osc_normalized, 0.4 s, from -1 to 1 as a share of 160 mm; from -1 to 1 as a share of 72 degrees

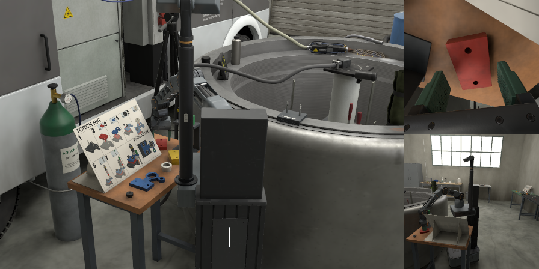R 532 315 872, 0 0 -100, -7 100 0, 71. Base. Camera -1694 105 1949, 90 0 -43, 1 -100 1

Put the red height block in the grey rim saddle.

[0.001, 0.005, -0.022, 0.000, 0.000, 0.000, -0.50, 0.000, 0.000, 0.000]
